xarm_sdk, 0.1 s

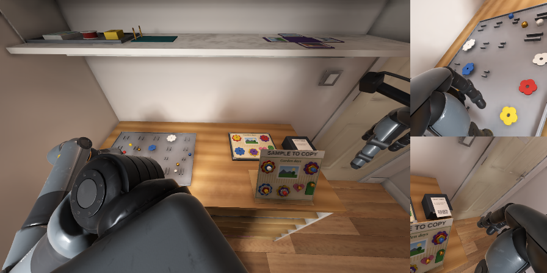R 505 13 389, 0 0 -100, 100 0 0, 96, tips 17 -13 122, 29 106 123, 6 107 125, -18 107 121. L -12 609 57, 0 1 -100, -94 -34 0, 18, tips 17 -23 123, 26 -70 125, 6 -44 75, -13 -40 66. Base. Head 54 44. Camera 98 66 623, 42 58 -70, 81 -59 0
right.set_servo_cartesian([505.2, 12.7, 389.5, -180.0, 0.0, 90.0])
right.set_gripper_position(850)
right.move_thumb(16.8, -12.7, 121.9)
right.move_index(29.1, 106.0, 123.5)
right.move_middle(5.6, 107.0, 124.6)
right.move_ring(-18.0, 106.8, 121.1)
left.set_servo_cartesian([-12.1, 609.2, 56.6, -179.7, 0.5, -69.8])
left.set_gripper_position(157)
left.move_thumb(16.6, -22.5, 123.4)
left.move_index(25.6, -69.8, 125.2)
left.move_middle(5.6, -43.8, 74.6)
left.move_ring(-13.1, -40.4, 66.4)
base.move(0.0, 0.0, 0.0)
head.move(53.9, 44.4)

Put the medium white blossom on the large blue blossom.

right.set_servo_cartesian([505.3, 13.0, 389.6, -180.0, 0.0, 90.0])
left.set_servo_cartesian([-49.1, 626.5, 52.5, -179.9, 0.3, -67.6])
left.move_thumb(16.8, -21.9, 123.4)
left.move_index(25.2, -70.6, 125.2)
left.move_middle(5.6, -43.6, 74.3)
left.move_ring(-13.3, -40.4, 66.5)
base.move(0.0, 0.1, 0.0)
